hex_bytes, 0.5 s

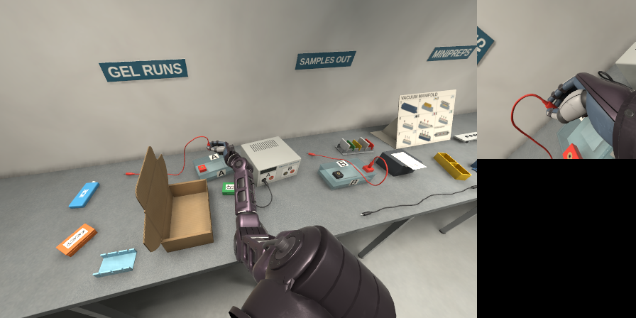R -124 443 608, -96 6 29, 29 7 95, 8, tips 13 26 104, 21 46 106, 5 47 105, -9 36 47, -18 35 42. Base. Head -50 40. Camera 611, 0 65 76, 100 0 0

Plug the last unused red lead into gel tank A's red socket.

7157EC7DA80D7F180DFFF800800800800800800800800800800800800800800800800800800800800
